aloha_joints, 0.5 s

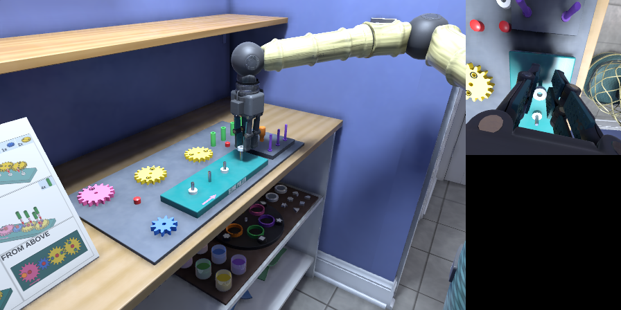R joints 108 48 72 103 101 83 -31, 750 -236 84, 0 0 -100, -99 12 0, 21. Torso joints 561. Base. Camera 215 474 491, 57 -69 -45, -77 -64 0
[1.893, 0.844, 1.251, 1.790, 1.766, 1.455, -0.548, 0.18, 0.561, 0.000, 0.000, 0.000]

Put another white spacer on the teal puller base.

[1.882, 0.842, 1.243, 1.790, 1.756, 1.441, -0.546, 0.00, 0.561, 0.000, 0.000, 0.000]
